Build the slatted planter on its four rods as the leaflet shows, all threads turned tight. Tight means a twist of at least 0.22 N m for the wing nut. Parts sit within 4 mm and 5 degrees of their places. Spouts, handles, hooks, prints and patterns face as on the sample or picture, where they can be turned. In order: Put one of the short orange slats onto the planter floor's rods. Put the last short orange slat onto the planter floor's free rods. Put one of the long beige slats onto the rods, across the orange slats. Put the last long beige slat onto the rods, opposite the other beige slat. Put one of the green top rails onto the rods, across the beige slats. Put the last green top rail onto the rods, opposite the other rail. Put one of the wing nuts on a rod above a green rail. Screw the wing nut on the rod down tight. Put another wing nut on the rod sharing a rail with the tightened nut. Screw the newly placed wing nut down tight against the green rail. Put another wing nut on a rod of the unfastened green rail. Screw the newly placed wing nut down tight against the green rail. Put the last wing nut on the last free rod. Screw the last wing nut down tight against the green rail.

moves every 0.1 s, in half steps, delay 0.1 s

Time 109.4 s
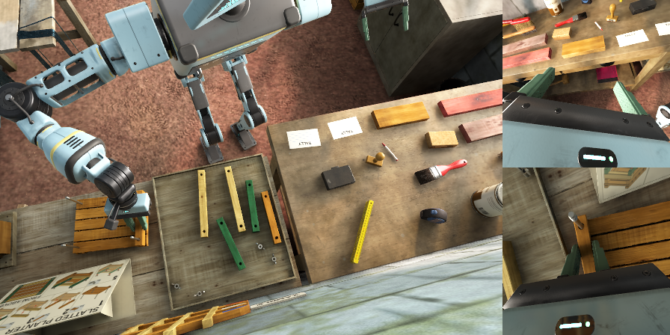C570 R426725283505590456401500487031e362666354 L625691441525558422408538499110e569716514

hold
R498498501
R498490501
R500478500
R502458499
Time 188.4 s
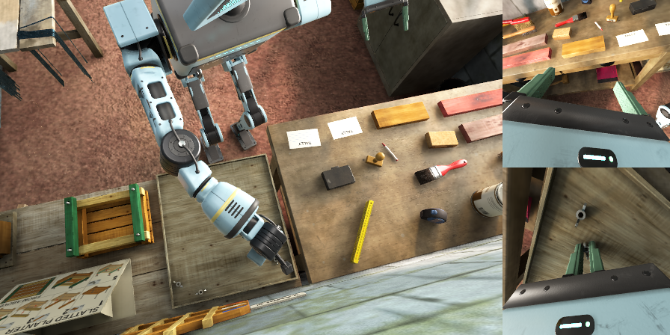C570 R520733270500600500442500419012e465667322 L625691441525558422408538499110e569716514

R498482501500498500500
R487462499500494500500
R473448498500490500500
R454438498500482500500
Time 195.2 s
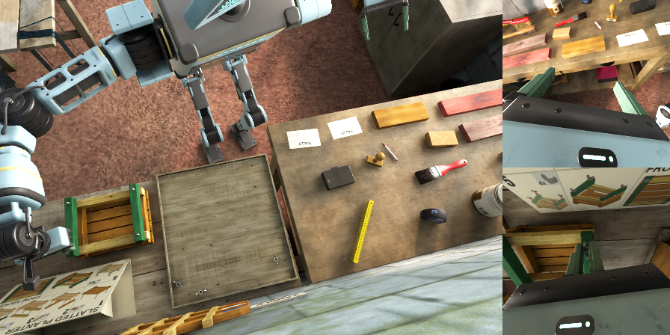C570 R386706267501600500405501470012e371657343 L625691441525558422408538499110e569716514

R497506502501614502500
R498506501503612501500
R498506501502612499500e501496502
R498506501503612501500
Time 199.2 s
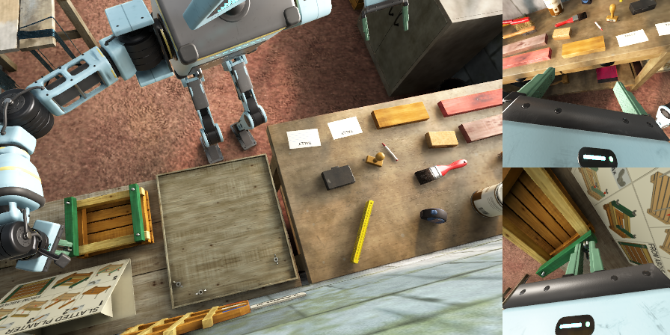C570 R386705267501600500492500400012e371657343 L625691441525558422408538499110e569716515

R500500500500390500500
R500500500498388501500
R500502500500388500500
R500500500499390498500
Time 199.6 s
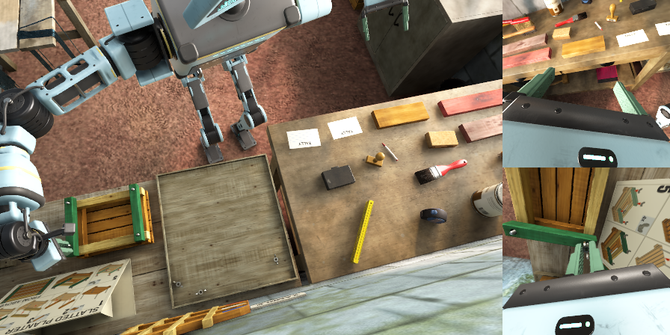C570 R386705267500600500568500427012e371657343 L625691441525558422408538499110e568715514

R500500500499390498500
R500500500500396500500e500494500 Le501500502
R500500500500434500500 Le505506497
R500498500500478500500
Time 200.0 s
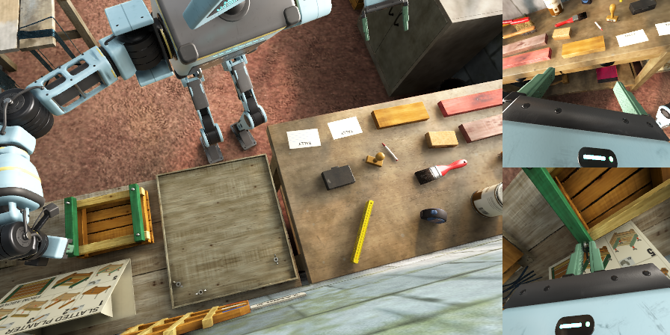C570 R386705267501600500600499495012e371657343 L625691441525558422408538499110e568715515

R500500500500496500500
hold
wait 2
R499502503
R499504503
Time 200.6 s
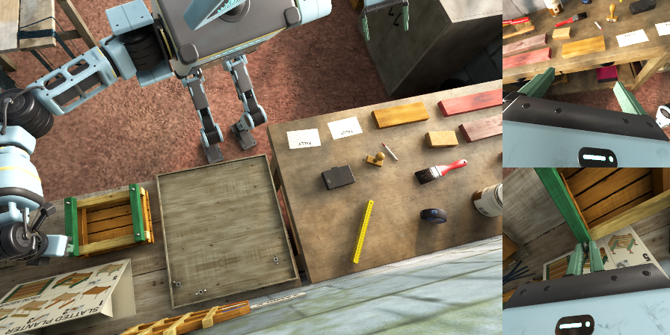C570 R386705267501600500600499499012e371657343 L625691441525558422408538499110e569716514

R499506503
R501508502
R500508500
R500506500
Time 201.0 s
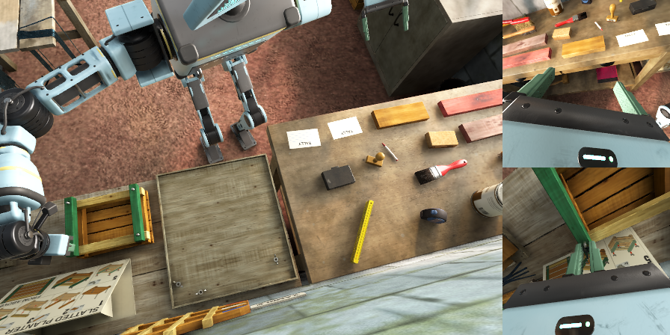C570 R386706267501600500600499499012e371657343 L625691441525558422408538499110e569716514

R500506500
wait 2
R498506501500546500500
R498506501501592502500
R497506499503610501500
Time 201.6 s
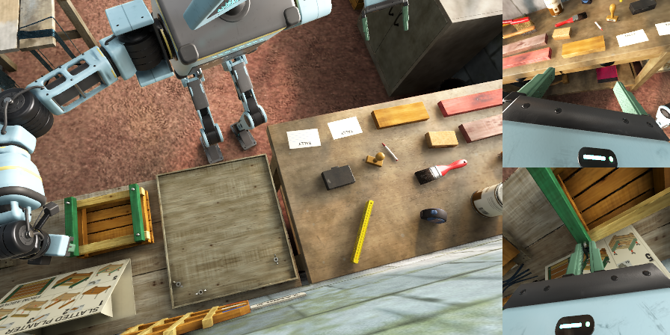C570 R386706267501600499599499486012e371657343 L625691441525558422408538499110e569716514

R497506499502612499500e501498502
R498506501502612499500
R498506501500614500500
R498506501501614502500
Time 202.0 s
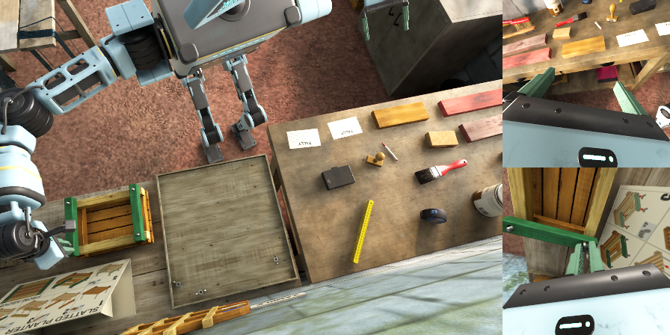C570 R386706267501600500558499419012e371657343 L625691441525558422408538499110e569716514

R498506501503612501500
R498506501502614499500e500496500 Le501500502
R498506501502614499500
R498506501502614499500
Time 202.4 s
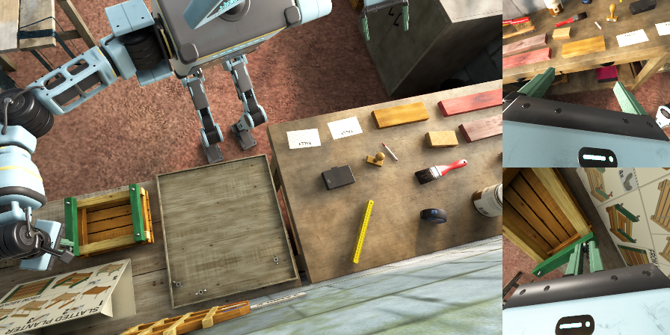C570 R386706267501600499478500402012e371657343 L625691441525558422408538499110e569716514

R496506500503614501500
R496506500503612501500
R498506501501612502500
R498506501501614502500e498496501 Le500502500
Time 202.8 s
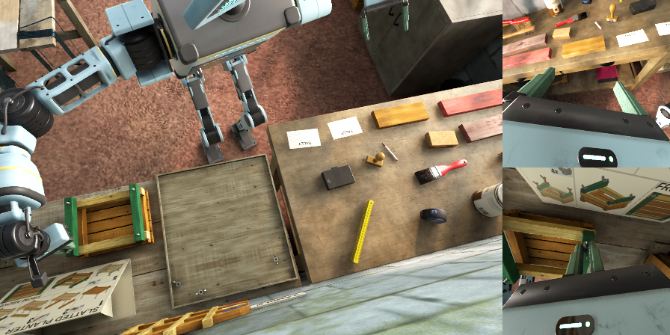C570 R386706267501600500413501451012e371657343 L625691441525558422408538499110e569716514

R498506501503614501500
R498506501502612499500
R498506501502612499500
R497506502503612501500
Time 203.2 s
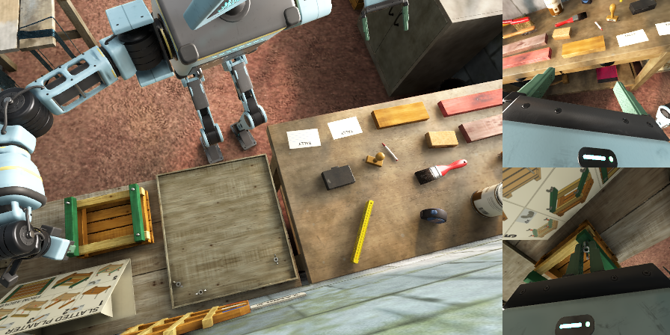C570 R386706267501600499405501532012e371657343 L625691441525558422408538499110e569716514

R497506502503612501500
R497506499501614502500e501496502
R497506499503612501500
R498506501502614499500
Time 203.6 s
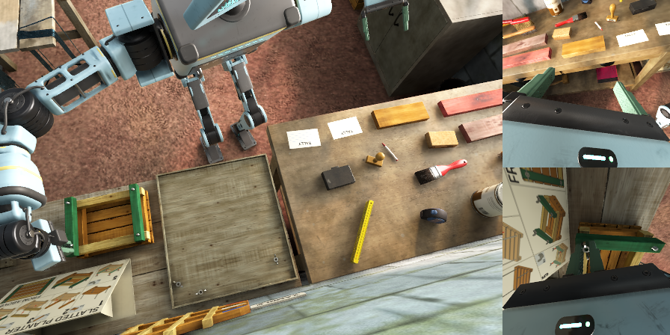C570 R386706267500600499460501591012e371657343 L625691441525558422408538499110e569716514

R497506502503614501500
R497506502503612501500
R498506501501614502500
R498506501501612502500e498496501 Le501500502
